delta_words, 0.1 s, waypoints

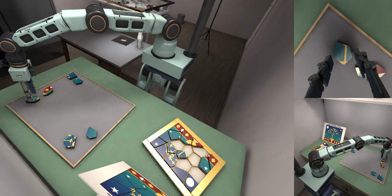R -557 572 529, -14 99 -5, -34 0 94, 50. Base. Camera 628, 8 71 70, 99 -11 0

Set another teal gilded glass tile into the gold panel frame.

R right 1 up 1 near 1 tipaway 0 B501501499
